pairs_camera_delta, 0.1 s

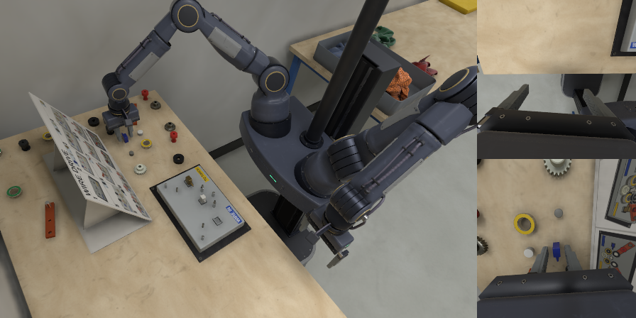R -415 -86 1181, -14 63 77, -79 39 -46, 32. L 216 236 887, -14 63 77, -52 -71 48, 110. Base. Camera 1791, 15 -63 -77

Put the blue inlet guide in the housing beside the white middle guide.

R: position x=+0 y=+2 z=+2 rotation rx=+0.0 ry=-0.1 rz=+0.1 | L: position x=+0 y=+0 z=+0 rotation rx=+0.0 ry=-0.1 rz=+0.0
